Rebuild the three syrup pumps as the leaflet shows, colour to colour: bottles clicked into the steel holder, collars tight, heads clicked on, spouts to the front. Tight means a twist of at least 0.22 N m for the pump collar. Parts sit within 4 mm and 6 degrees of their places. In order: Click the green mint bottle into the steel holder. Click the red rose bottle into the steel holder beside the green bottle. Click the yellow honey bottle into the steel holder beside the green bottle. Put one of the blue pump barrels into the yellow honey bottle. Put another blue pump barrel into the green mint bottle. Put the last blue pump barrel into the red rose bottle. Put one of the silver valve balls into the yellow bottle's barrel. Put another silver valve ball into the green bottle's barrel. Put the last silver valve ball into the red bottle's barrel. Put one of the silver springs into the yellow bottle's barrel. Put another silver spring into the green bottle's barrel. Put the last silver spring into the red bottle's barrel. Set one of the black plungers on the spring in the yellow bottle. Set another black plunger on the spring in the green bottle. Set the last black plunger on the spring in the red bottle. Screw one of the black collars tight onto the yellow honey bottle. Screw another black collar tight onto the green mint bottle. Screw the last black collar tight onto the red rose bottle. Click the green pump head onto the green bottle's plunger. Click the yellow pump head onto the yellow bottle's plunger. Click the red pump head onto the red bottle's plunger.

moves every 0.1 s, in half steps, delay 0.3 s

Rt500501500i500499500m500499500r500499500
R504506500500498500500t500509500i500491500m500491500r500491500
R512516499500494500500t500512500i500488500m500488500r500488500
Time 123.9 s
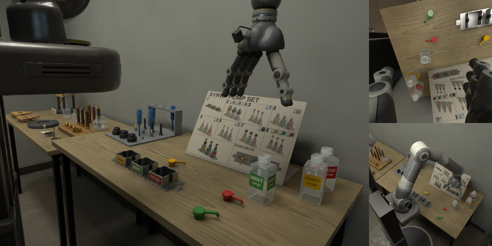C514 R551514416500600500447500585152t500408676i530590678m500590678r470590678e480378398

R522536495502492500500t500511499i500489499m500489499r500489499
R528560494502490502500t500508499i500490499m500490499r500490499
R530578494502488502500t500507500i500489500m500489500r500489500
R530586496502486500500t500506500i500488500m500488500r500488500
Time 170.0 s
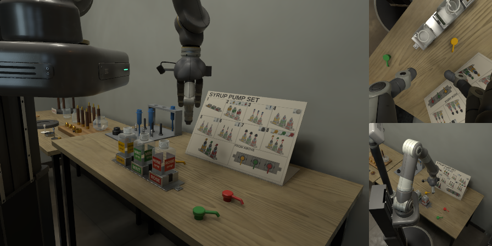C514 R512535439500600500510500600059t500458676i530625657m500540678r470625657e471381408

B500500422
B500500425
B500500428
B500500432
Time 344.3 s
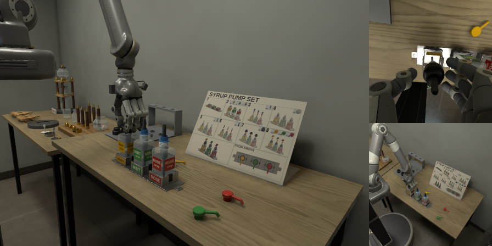C514 R450554477500600500585500447059t500459676i530540678m500541678r470538678e412395494

hold
hold
hold
Rt500508500i500492500m500492500r500492500
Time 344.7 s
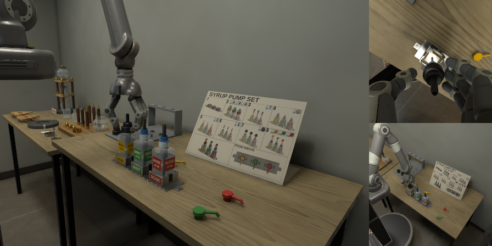C514 R450554476500600501598500481057t500459676i530540678m500540678r470538678e415393490

R500500500500502500500t500512500i500489500m500488500r500489500
Ri500488500m500493500r500489500
R498500500500502500500t500507500i500494500m500499499r500495500
Rt500503499i500500499m500496499r500501500
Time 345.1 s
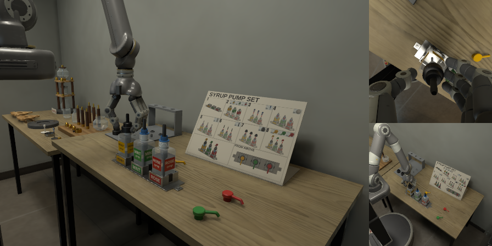C514 R450554477500600501598500480052t500462676i530536678m500537678r470535678e415393490

R498500500500506500500t500512495i500497498m500490497r500497498
R498500500500518500500t500522491i500491497m500483496r500490497
R498500502500530500500t500523490i500490497m500482495r500489496e485508519
R500498502500536500500t500524490i500489497m500477494r500488497
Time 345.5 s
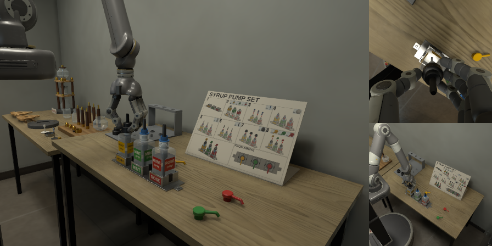C514 R450554477500600501598500479042t500471675i530528677m500536678r470529678e415393490

R502498500498538500500t500523491i500492498m500475494
R502500498498538500500m500473494r500490498
R500500496500536500500i500497500r500489497
R500500500500486500500t500522492m500471493
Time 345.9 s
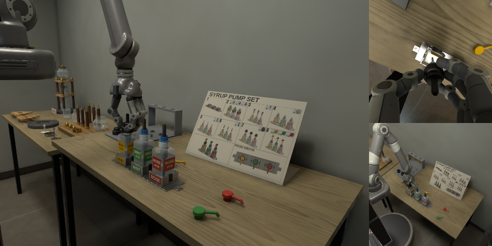C514 R450554477500600501591500458038t500476673i530517674m500537678r470522676e411395494

Rt500522492i500498500m500470492r500496499
Ri500497500m500468492
hold
hold
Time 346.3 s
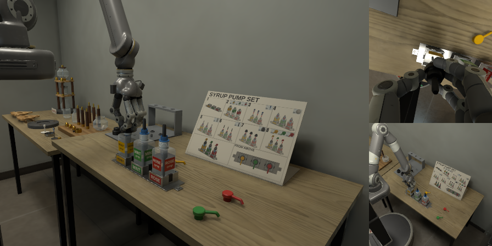C514 R449554477500600500589500454038t500477673i530514674m500538679r470515674e411395494

R504502502500508500500t500520493i500499500m500469492r500499500
R504502502500520500500t500518494i500501500m500472493
R504502504500522500500t500516494i500502500r500500501
R504502502500520500500t500515495i500503501m500475494
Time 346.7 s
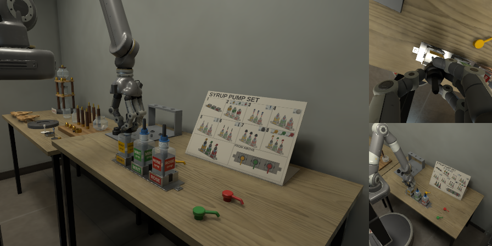C514 R449553477500600500588500453038t500477674i530512674m500538679r470516675e411395494

R504502502502514500500t500513495i500504501m500476494r500499500
Rt500512496m500474494r500499500
Rt500511496i500504501r500500499
Rm500475494
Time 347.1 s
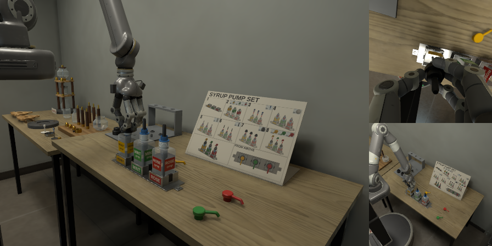C514 R449553477500600500581500441038t500477674i530512674m500538679r470518676e410396495

R500500500500500500500m500476494
hold
Rr500500501
hold
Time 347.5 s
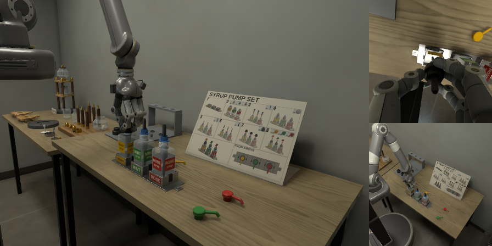C514 R450553477500600501580501440038t500476674i530514674m500538679r470518675e410395495

Rt500509497i500501500m500479495
R502502502t500504499m500491499r500500499
R502502502500504500500t500499500m500501500
Rt500498500i500502501m500502500r500502500
R502502502t500497500i500504501m500503500r500504500
Rt500496500i500506501m500503500r500505501
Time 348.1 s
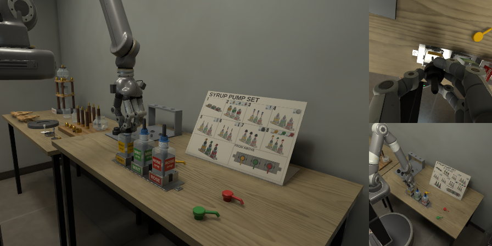C514 R450553477500600501580501440040t500476675i530514674m500539680r470518675e410396495

Rt500487501i500518502m500509499r500517502
Rt500484501i500527503m500509499r500523502
Ri500520503m500504499r500525502
Rm500498499r500511501
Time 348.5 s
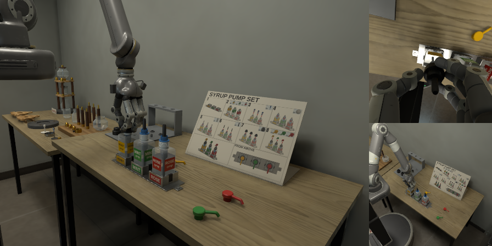C514 R450554477500600501580501439049t500470675i530521675m500543680r470524676e410396496

R500498500t500496500m500494499r500501500
R500484500m500494499r500497500
R500466500m500496500
R503454518500488498500
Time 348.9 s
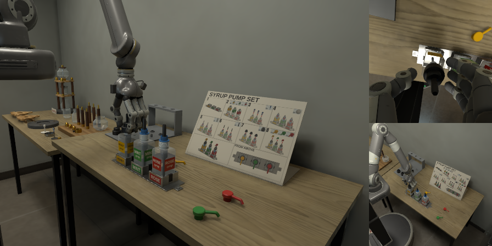C514 R450553478500600501580501439064t500458676i530541678m500546678r470544678e410396495

R512452543500472498500
R520476571500458500500
R525508592500450500500
R526528600500448498500
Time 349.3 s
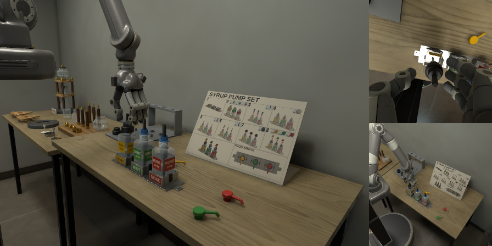C514 R451544482501600501585500448061t500457676i530541678m500542678r470542678e402390492

R525532598500448498500
R517532597502446498500
R504534598502444498500e506536532
R488536598502442496500e496534532
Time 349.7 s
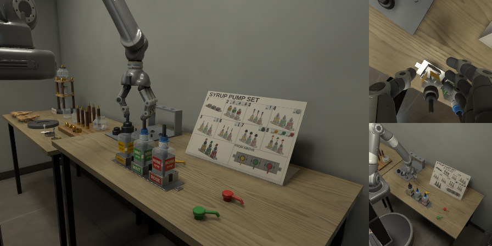C514 R456548503501600501599499485061t500457676i530541678m500542678r470542678e402396500

R471536594502442496500e490528528
R453534585502444496500e485522523
R439534579502446496500e479518521
R432532572502448498500e475518521
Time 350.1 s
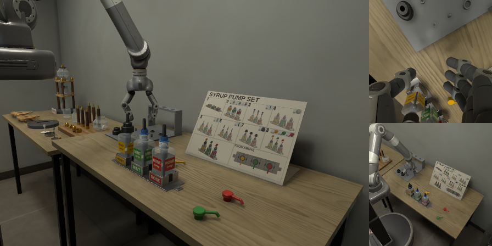C514 R454556524502600502596498529061t500457676i530541678m500542678r470542678e401404507

R428532570502450498500
R432534566502452496500
R436534561502456496500
R455532544500468498500
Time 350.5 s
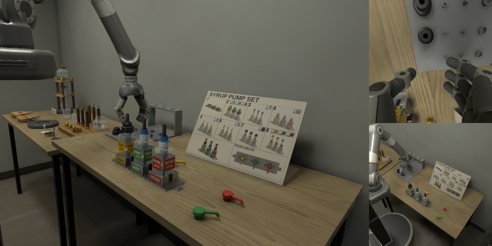C514 R439564541502600503577496564061t500457676i530541678m500542678r470542678e395409512

R477528523500482500500
R492518508502492500500
hold
hold
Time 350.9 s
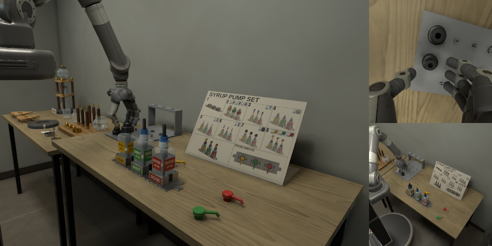C514 R429571551503600504558495581061t500457676i530541678m500542678r470542678e392415517

hold
R500514498
R500530498
R500538498
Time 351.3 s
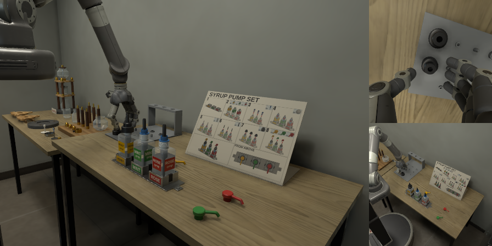C514 R429572551504600505557494582061t500457676i530541678m500542678r470542678e392415517

R500540498
R500534498500502500500
R500524500
R498512500
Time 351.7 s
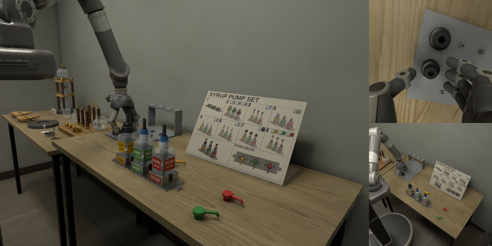C514 R429580550503600505557494582061t500457676i530541678m500542678r470542678e396421519

hold
hold
R500500498
Rt500504500i500496500m500496500r500496500
